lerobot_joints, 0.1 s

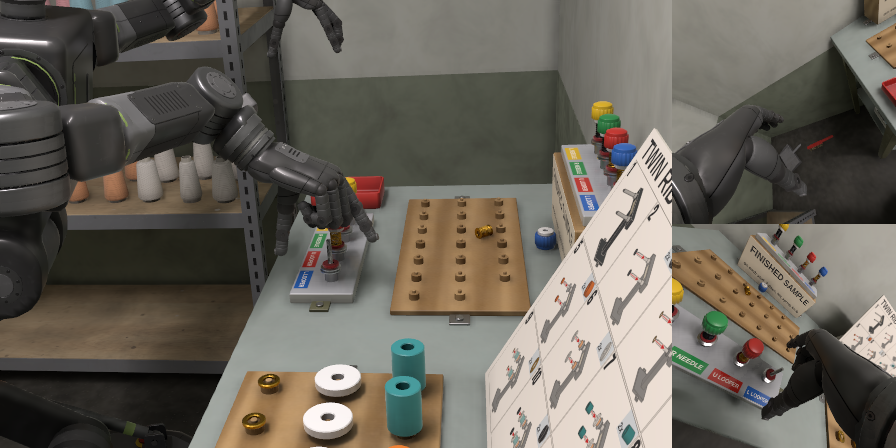R joints 128 77 -121 140 -134 78 -97, 436 -316 69, 12 -9 -99, 96 -26 14, 72, tips 15 -12 123, 16 106 124, 6 43 76, -10 40 66, -21 39 59. L joints 96 61 -55 122 73 -98 55, 468 252 196, 0 0 -100, -100 0 0, 96, tips 15 12 123, 21 -106 124, 4 -106 125, -13 -107 122, -28 -104 102. Torso joints 178. Base. Camera 363 -1309 508, 8 92 -39, 99 -12 -7
{"right_j1.pos": 128.4, "right_j2.pos": 76.9, "right_j3.pos": -121.3, "right_j4.pos": 139.7, "right_j5.pos": -134.3, "right_j6.pos": 77.8, "right_j7.pos": -96.8, "right_grip.pos": 75, "right_thumb_x.pos": 14.9, "right_thumb_y.pos": -12.0, "right_thumb_z.pos": 123.1, "right_index_x.pos": 15.5, "right_index_y.pos": 106.0, "right_index_z.pos": 123.6, "right_middle_x.pos": 6.0, "right_middle_y.pos": 43.2, "right_middle_z.pos": 75.9, "right_ring_x.pos": -9.9, "right_ring_y.pos": 40.1, "right_ring_z.pos": 66.2, "right_little_x.pos": -21.1, "right_little_y.pos": 39.3, "right_little_z.pos": 59.2, "left_j1.pos": 95.5, "left_j2.pos": 60.6, "left_j3.pos": -54.8, "left_j4.pos": 122.4, "left_j5.pos": 72.9, "left_j6.pos": -98.3, "left_j7.pos": 54.6, "left_grip.pos": 100, "left_thumb_x.pos": 15.1, "left_thumb_y.pos": 12.0, "left_thumb_z.pos": 123.1, "left_index_x.pos": 21.1, "left_index_y.pos": -105.7, "left_index_z.pos": 124.2, "left_middle_x.pos": 4.0, "left_middle_y.pos": -106.2, "left_middle_z.pos": 125.3, "left_ring_x.pos": -12.5, "left_ring_y.pos": -106.9, "left_ring_z.pos": 121.5, "left_little_x.pos": -28.1, "left_little_y.pos": -104.4, "left_little_z.pos": 102.2, "t1.pos": 178.4, "forward.pos": 0.0, "left.pos": 0.0, "turn_left.pos": 0.0}

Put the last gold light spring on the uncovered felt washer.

{"right_j1.pos": 129.5, "right_j2.pos": 76.9, "right_j3.pos": -120.2, "right_j4.pos": 139.7, "right_j5.pos": -132.2, "right_j6.pos": 78.6, "right_j7.pos": -97.9, "right_grip.pos": 62, "right_thumb_x.pos": 14.9, "right_thumb_y.pos": -2.9, "right_thumb_z.pos": 124.1, "right_index_x.pos": 15.0, "right_index_y.pos": 96.4, "right_index_z.pos": 125.6, "right_middle_x.pos": 6.1, "right_middle_y.pos": 43.7, "right_middle_z.pos": 74.6, "right_ring_x.pos": -9.9, "right_ring_y.pos": 40.1, "right_ring_z.pos": 66.2, "right_little_x.pos": -20.8, "right_little_y.pos": 39.3, "right_little_z.pos": 59.3, "left_j1.pos": 95.5, "left_j2.pos": 60.6, "left_j3.pos": -54.8, "left_j4.pos": 122.4, "left_j5.pos": 72.9, "left_j6.pos": -98.3, "left_j7.pos": 54.6, "left_grip.pos": 100, "left_thumb_x.pos": 15.1, "left_thumb_y.pos": 12.0, "left_thumb_z.pos": 123.1, "left_index_x.pos": 21.1, "left_index_y.pos": -105.7, "left_index_z.pos": 124.2, "left_middle_x.pos": 4.0, "left_middle_y.pos": -106.2, "left_middle_z.pos": 125.3, "left_ring_x.pos": -12.5, "left_ring_y.pos": -106.9, "left_ring_z.pos": 121.5, "left_little_x.pos": -28.1, "left_little_y.pos": -104.4, "left_little_z.pos": 102.2, "t1.pos": 178.4, "forward.pos": -0.1, "left.pos": -0.1, "turn_left.pos": 0.0}
